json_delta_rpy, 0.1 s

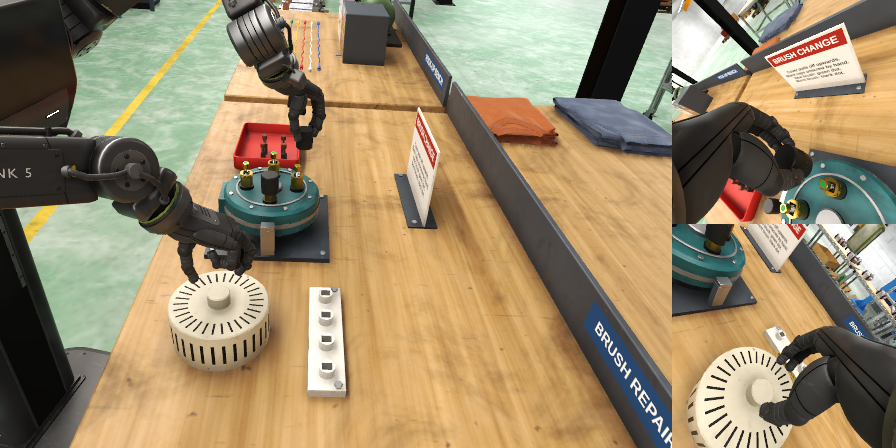R 506 -174 999, 0 0 -100, 82 58 0, 46, tips 12 10 104, 20 68 105, 6 69 105, -9 33 56, -18 32 50. L 550 142 1072, 1 0 -100, -48 -88 0, 23, tips 13 -21 104, 20 -55 105, 5 -56 105, -8 -35 48, -18 -35 43. Base. Camera 731 -655 1435, -12 82 -56, 98 19 7

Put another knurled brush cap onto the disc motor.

{"left": {"position": {"x": -0.4, "y": -2.6, "z": -10.3}, "rotation": {"roll": -0.2, "pitch": 0.4, "yaw": 2.8}, "grip": 0.10}}
